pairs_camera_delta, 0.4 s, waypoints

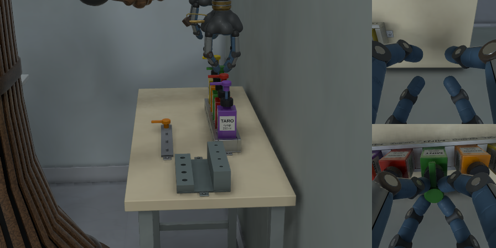R 114 -184 1827, 2 94 33, 72 -24 65, 22, tips 0 -20 178, 21 0 178, 0 21 177, -21 0 178. L 77 -342 2163, 1 94 34, -73 -22 64, 50, tips 0 35 178, 35 0 178, 0 -35 178, -35 1 178. Base. Camera 656, -1 -94 -34

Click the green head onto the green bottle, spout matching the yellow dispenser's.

R: position x=-1 y=+16 z=+5 rotation rx=-0.1 ry=-0.1 rz=+0.2 grip=-15 thumb thumb_x=+0 thumb_y=+30 thumb_z=-20 index index_x=-41 index_y=+0 index_z=-31 middle middle_x=+0 middle_y=-39 middle_z=-29 ring ring_x=+42 ring_y=+0 ring_z=-32 | L: position x=+1 y=+0 z=+0 grip=+1 thumb thumb_x=+0 thumb_y=+0 thumb_z=+0 index index_x=+1 index_y=+0 index_z=+0 middle middle_x=+0 middle_y=+0 middle_z=+0 ring ring_x=+0 ring_y=+0 ring_z=+0 | base forward=+0 left=+0 turn_left=+0.0
